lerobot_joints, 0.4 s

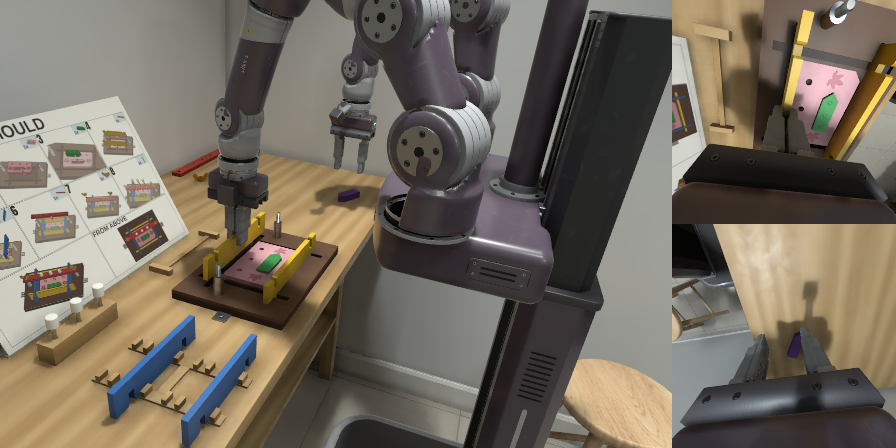R joints 20 5 34 124 0 18 70, 301 -274 117, 0 0 -100, 100 1 0, 46. L joints -17 29 26 105 -1 20 108, 401 83 66, 0 0 -100, -100 0 0, 8. Torso joints 686. Base. Camera 5 811 494, 25 -87 -43, -94 -32 9
{"right_j1.pos": 19.5, "right_j2.pos": 4.9, "right_j3.pos": 34.0, "right_j4.pos": 123.6, "right_j5.pos": 0.3, "right_j6.pos": 17.7, "right_j7.pos": 69.6, "right_grip.pos": 49, "left_j1.pos": -17.3, "left_j2.pos": 28.9, "left_j3.pos": 26.0, "left_j4.pos": 104.5, "left_j5.pos": -0.7, "left_j6.pos": 20.3, "left_j7.pos": 108.2, "left_grip.pos": 8, "t1.pos": 685.8, "forward.pos": 0.0, "left.pos": 0.0, "turn_left.pos": 0.0}

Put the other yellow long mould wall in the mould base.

{"right_j1.pos": 19.5, "right_j2.pos": 4.9, "right_j3.pos": 34.0, "right_j4.pos": 123.6, "right_j5.pos": 0.3, "right_j6.pos": 17.7, "right_j7.pos": 69.6, "right_grip.pos": 49, "left_j1.pos": -17.2, "left_j2.pos": 29.0, "left_j3.pos": 26.2, "left_j4.pos": 104.5, "left_j5.pos": -0.6, "left_j6.pos": 19.9, "left_j7.pos": 107.9, "left_grip.pos": 0, "t1.pos": 685.8, "forward.pos": 0.0, "left.pos": -0.1, "turn_left.pos": 0.0}
